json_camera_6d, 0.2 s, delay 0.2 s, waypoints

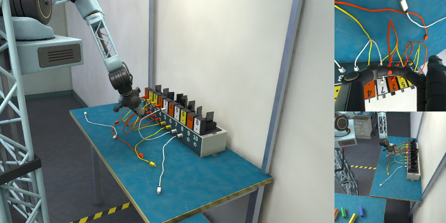R -158 6 1456, 18 55 81, -68 -53 51, 6, tips 0 -16 158, 30 107 171, 0 13 160, -30 95 176. Camera 1493, 4 -93 -37
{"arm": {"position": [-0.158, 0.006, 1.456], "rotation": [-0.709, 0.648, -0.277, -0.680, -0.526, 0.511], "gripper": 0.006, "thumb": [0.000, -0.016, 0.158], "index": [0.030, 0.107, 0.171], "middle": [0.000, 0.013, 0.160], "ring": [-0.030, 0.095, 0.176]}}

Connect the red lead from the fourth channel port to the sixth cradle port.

{"arm": {"position": [-0.074, 0.031, 1.470], "rotation": [-0.767, 0.613, -0.190, -0.594, -0.567, 0.570], "gripper": 0.000, "thumb": [0.000, -0.007, 0.153], "index": [0.030, 0.108, 0.170], "middle": [0.000, 0.001, 0.154], "ring": [-0.030, 0.095, 0.175]}}
